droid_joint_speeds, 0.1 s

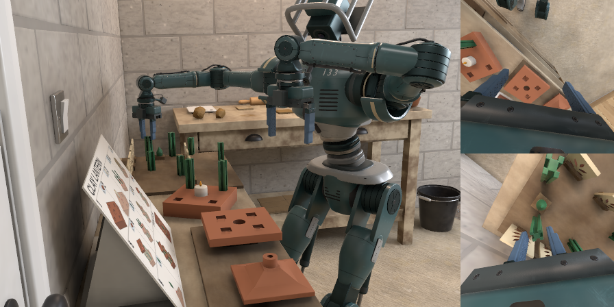R joints 89 93 -90 74 90 -88 -40, 333 -659 114, 1 -1 -100, -35 94 -1, 38. L joints 111 43 -92 110 -71 97 -112, 404 159 246, 0 0 -100, 0 100 0, 110. Torso joints 393. Base. Camera 1225 907 479, -62 -74 -24, -76 65 -3

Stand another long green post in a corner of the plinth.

[-0.08, -0.02, -0.06, -0.03, 0.04, 0.13, -0.01, 0.66, 0.00, -0.01, 0.00, -0.01, 0.00, 0.00, 0.00, 0.00, 0.000, 0.000, 0.000, 0.00]
